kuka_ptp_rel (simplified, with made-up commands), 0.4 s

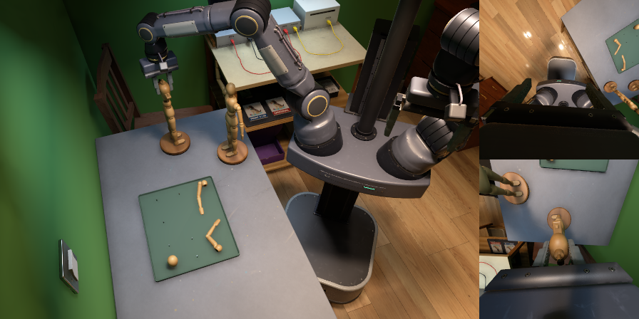R joints 45 16 -43 75 10 73 -135, 145 -674 283, 0 0 -100, 74 -67 0, 35. L joints -41 19 1 59 -17 115 37, 371 71 547, 0 0 -100, 0 -100 0, 110. Torso joints 583. Base. Camera 971 -83 1088, -60 -23 -77, -35 94 -1

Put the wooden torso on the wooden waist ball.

R: PTP_REL {A1 0.46, A2 0.49, A3 0.12, A4 0.33, A5 0.43, A6 -0.73, A7 -0.40}
R: GRIP(0.5)
